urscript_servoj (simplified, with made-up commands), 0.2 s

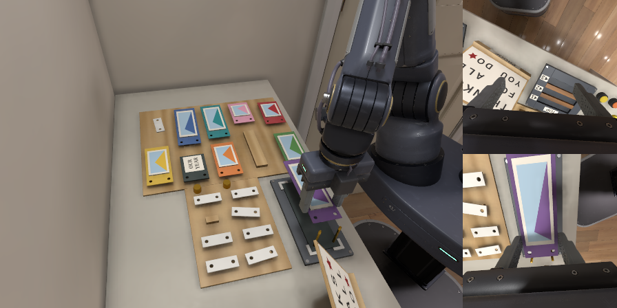R joints -11 21 9 112 -26 58 -33, 394 -133 75, 0 0 -100, -93 36 0, 57. L joints -15 19 0 86 -20 81 19, 459 183 196, 0 0 -100, 0 100 0, 110. Torso joints 415. Base. Camera 747 60 551, -42 -58 -70, -83 56 3
right: servoj([-0.2006, 0.3641, 0.1485, 1.9480, -0.4558, 1.0048, -0.5768])
right: rq_move(122)
left: servoj([-0.2579, 0.3338, 0.0036, 1.5028, -0.3435, 1.4091, 0.3349])
left: rq_move(0)
set_torso([0.415])
set_base([0.000, 0.000, 0.0000])

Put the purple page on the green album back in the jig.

right: servoj([-0.2106, 0.3749, 0.1514, 1.9376, -0.4563, 1.0088, -0.5650])
right: rq_move(134)
set_base([0.000, 0.000, 0.0006])
